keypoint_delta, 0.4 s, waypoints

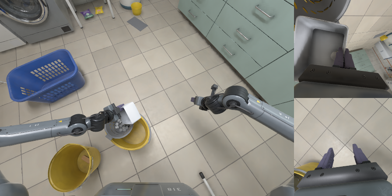R 330 647 232, 8 91 42, 98 0 -20, 60. L -162 670 198, 38 71 59, -45 -42 79, 8. Base. Head 0 69. Camera 1095, 0 93 36, 100 0 0

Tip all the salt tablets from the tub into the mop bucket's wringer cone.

R500500500 L511490496487506501480502513 B500500500 E500500
